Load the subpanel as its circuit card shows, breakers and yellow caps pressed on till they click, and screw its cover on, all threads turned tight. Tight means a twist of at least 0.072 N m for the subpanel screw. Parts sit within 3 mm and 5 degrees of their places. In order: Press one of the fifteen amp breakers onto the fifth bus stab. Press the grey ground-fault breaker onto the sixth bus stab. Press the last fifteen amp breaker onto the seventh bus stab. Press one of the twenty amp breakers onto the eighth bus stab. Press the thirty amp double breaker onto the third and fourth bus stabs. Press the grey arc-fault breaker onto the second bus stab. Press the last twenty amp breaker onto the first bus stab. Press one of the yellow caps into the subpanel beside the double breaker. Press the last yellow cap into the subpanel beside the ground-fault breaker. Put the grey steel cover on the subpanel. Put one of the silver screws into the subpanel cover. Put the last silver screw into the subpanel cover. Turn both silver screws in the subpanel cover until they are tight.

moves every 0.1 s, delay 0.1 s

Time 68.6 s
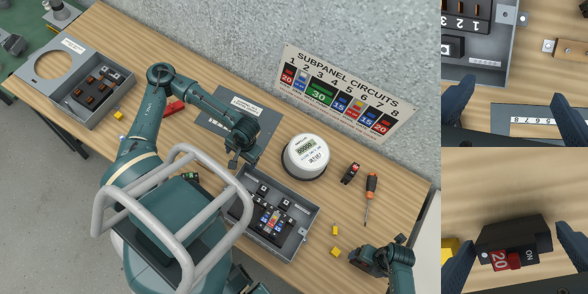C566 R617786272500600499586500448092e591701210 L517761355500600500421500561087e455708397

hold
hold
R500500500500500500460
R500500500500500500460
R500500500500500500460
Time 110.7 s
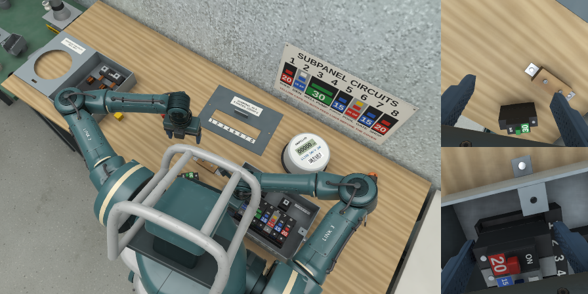C566 R517780323501600500555500583087e583696305 L469760374500600500598500481087e394706372

R501483499 L485500508500493500462
R502471500500502500500 L472500515500487500500
R507463500500505500500 L461501521500482500469
R518464499500512500500 L452501526500478500500
R532472499500521500500 L448501529500476500500
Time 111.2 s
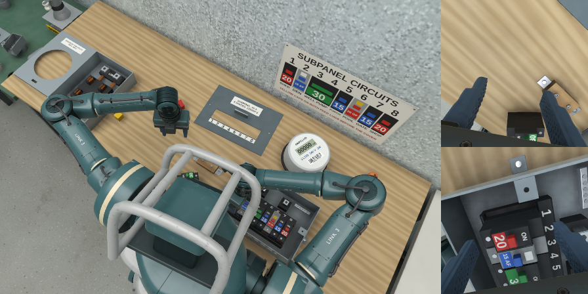C566 R519767323500600500560500580087e587687299 L455760381500600500600500503053e381706361

R546484499500531500500 L446501530500475501500
R556493499500537500500e530494454 L446501530500475501500
R560498498500541500500 L446501530501475501500
R560499498500541500500 L446501530501475501500
R556499499500538500500 L446501529500475500500
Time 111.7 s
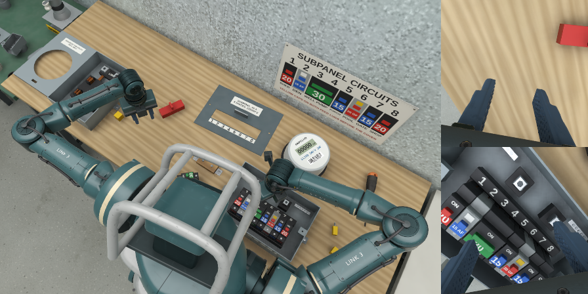C566 R546761322500600500596500530087e603685275 L426761396500600500588500547045e370705346

R551499499500534500500 L446502529500475500500e493501488
R537499499499525499500 L453507526501478501500e496502494
R524499499499516499500 L461513522501482501500e498501498
R512499500500508499500 L474520515500488501500e500500501
L486524508500493500500e501501503
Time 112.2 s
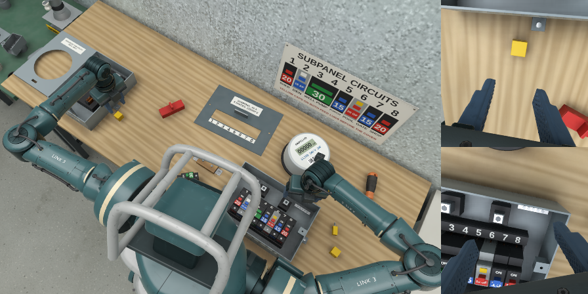C566 R566761322500600500598500482087e608687262 L401765409500600500563500578045e368705342

L495522503
L498516501
L500508500
hold
hold
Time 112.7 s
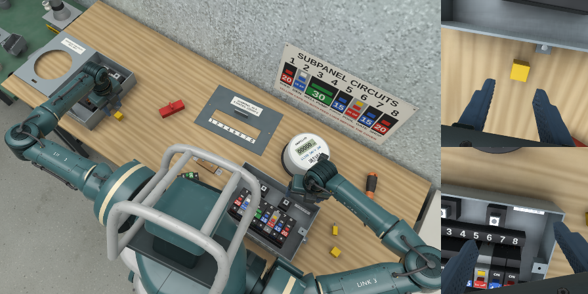C566 R566761322500600500598500481087e608687262 L399773411500600500560500580045e369705343

hold
L500505501
L500512503
L501522504501499501500
L501528505
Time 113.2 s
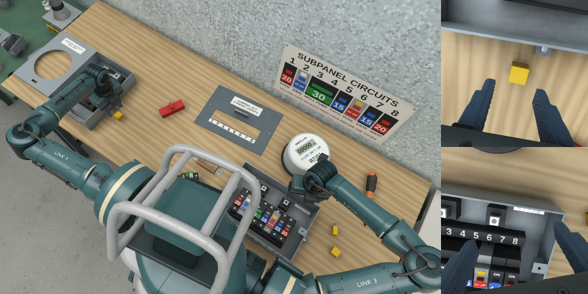C566 R566761322500600500598500481087e608687262 L399778412500600500560500580045e370705345

L501528503
L500525502
L500518501
L500511500
hold
